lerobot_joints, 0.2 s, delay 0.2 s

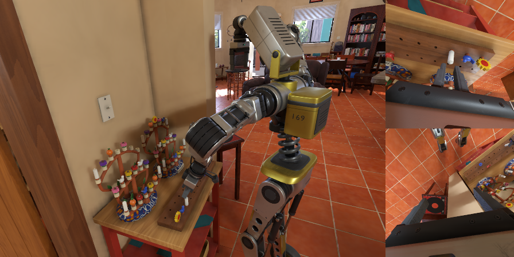R joints 152 27 -108 93 -36 100 -118, 327 -97 1329, 0 0 -100, 0 100 0, 110. L joints 75 102 -130 134 15 -48 93, 240 406 852, 38 18 -91, -43 90 0, 20. Torso joints 478. Base. Camera -334 864 1456, 68 -62 -38, -69 -72 -6
{"right_j1.pos": 151.5, "right_j2.pos": 26.9, "right_j3.pos": -108.5, "right_j4.pos": 93.3, "right_j5.pos": -36.0, "right_j6.pos": 100.4, "right_j7.pos": -117.8, "right_grip.pos": 100, "left_j1.pos": 75.0, "left_j2.pos": 102.0, "left_j3.pos": -130.0, "left_j4.pos": 134.3, "left_j5.pos": 15.4, "left_j6.pos": -48.3, "left_j7.pos": 93.2, "left_grip.pos": 18, "t1.pos": 477.9, "forward.pos": 0.0, "left.pos": 0.0, "turn_left.pos": 0.0}

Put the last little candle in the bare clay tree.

{"right_j1.pos": 151.6, "right_j2.pos": 26.9, "right_j3.pos": -108.5, "right_j4.pos": 93.3, "right_j5.pos": -36.0, "right_j6.pos": 100.4, "right_j7.pos": -117.8, "right_grip.pos": 100, "left_j1.pos": 71.7, "left_j2.pos": 96.6, "left_j3.pos": -131.5, "left_j4.pos": 130.6, "left_j5.pos": 9.1, "left_j6.pos": -47.3, "left_j7.pos": 101.6, "left_grip.pos": 18, "t1.pos": 477.9, "forward.pos": 0.0, "left.pos": 0.0, "turn_left.pos": 0.0}
